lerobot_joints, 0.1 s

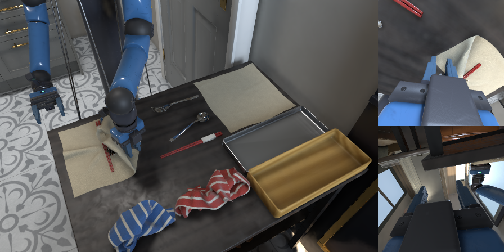R joints -5 -27 76 -35 47 -155, 353 -98 41, 87 50 0, -50 87 0, 70. L joints -1 5 87 0 -92 50, 468 211 13, 0 0 -100, 76 -65 0, 24. Torso joints 704. Base. Camera 1026 428 790, -65 -4 -76, -5 100 -1
{"right_j1.pos": -4.8, "right_j2.pos": -27.3, "right_j3.pos": 75.8, "right_j4.pos": -35.0, "right_j5.pos": 47.4, "right_j6.pos": -154.7, "right_grip.pos": 75, "left_j1.pos": -0.7, "left_j2.pos": 5.3, "left_j3.pos": 87.1, "left_j4.pos": 0.0, "left_j5.pos": -92.5, "left_j6.pos": 50.0, "left_grip.pos": 25, "t1.pos": 703.9, "forward.pos": 0.0, "left.pos": 0.0, "turn_left.pos": 0.0}

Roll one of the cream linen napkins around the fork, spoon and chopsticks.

{"right_j1.pos": -4.9, "right_j2.pos": -27.2, "right_j3.pos": 75.8, "right_j4.pos": -34.9, "right_j5.pos": 47.2, "right_j6.pos": -154.7, "right_grip.pos": 75, "left_j1.pos": -0.7, "left_j2.pos": 5.4, "left_j3.pos": 86.3, "left_j4.pos": 0.0, "left_j5.pos": -91.9, "left_j6.pos": 50.0, "left_grip.pos": 20, "t1.pos": 703.7, "forward.pos": 0.0, "left.pos": 0.1, "turn_left.pos": 0.0}
